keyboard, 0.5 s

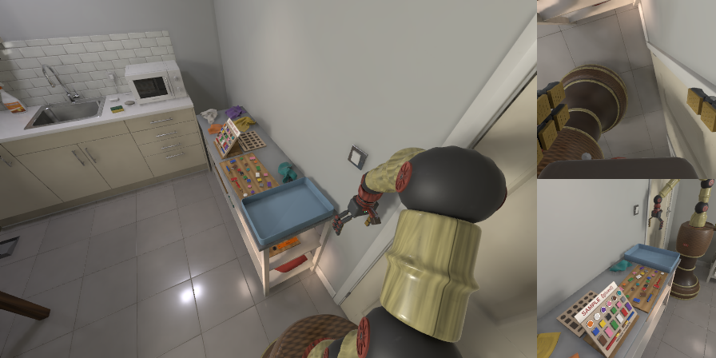R 356 753 480, 0 100 0, 98 0 22, 132. Base. Camera 1743, 0 69 72, 100 0 0

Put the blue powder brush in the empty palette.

B 33 57 -3.0
